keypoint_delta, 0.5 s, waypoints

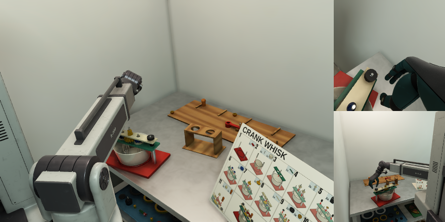R -293 693 1261, 1 100 -1, -80 2 61, 31, tips 14 24 122, 23 70 123, 6 70 123, -9 31 78, -18 32 70. Base. Camera 1701, -5 47 88, 99 11 0

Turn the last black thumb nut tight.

R502500500498500513495499489t500501500i500500500m500500500r500500499l500500500 B500500500
